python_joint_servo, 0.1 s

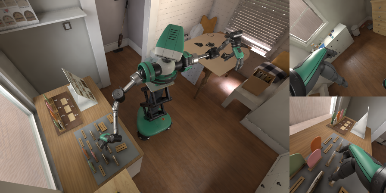R joints 51 73 -58 55 49 -98 150, 332 -739 134, 11 -32 -94, -95 -32 0, 62, tips 15 -5 125, 15 99 125, 6 44 74, -9 40 66, -21 39 60. L joints 123 76 -59 100 93 -115 23, 342 392 592, 0 0 -100, -100 0 0, 96, tips 15 12 123, 21 -106 124, 4 -106 125, -13 -107 122, -28 -104 102. Torso joints 342. Base. Camera 787 -671 1268, -52 33 -79, 46 89 6
right.servo_j([0.898, 1.271, -1.007, 0.968, 0.849, -1.707, 2.611])
right.gripper.move(0.062)
right.move_thumb(0.015, -0.005, 0.125)
right.move_index(0.015, 0.099, 0.125)
right.move_middle(0.006, 0.044, 0.074)
right.move_ring(-0.009, 0.040, 0.066)
right.move_little(-0.021, 0.039, 0.060)
left.servo_j([2.149, 1.333, -1.037, 1.739, 1.621, -2.001, 0.409])
left.gripper.move(0.096)
left.move_thumb(0.015, 0.012, 0.123)
left.move_index(0.021, -0.106, 0.124)
left.move_middle(0.004, -0.106, 0.125)
left.move_ring(-0.013, -0.107, 0.122)
left.move_little(-0.028, -0.104, 0.102)
torso.move(0.342)
base.move(0.000, 0.000, 0.000)

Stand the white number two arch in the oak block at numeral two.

right.servo_j([0.899, 1.221, -1.000, 0.943, 0.848, -1.752, 2.699])
right.gripper.move(0.061)
right.move_thumb(0.016, -0.005, 0.125)
right.move_ring(-0.010, 0.040, 0.066)
left.servo_j([2.149, 1.331, -1.037, 1.740, 1.621, -2.002, 0.411])
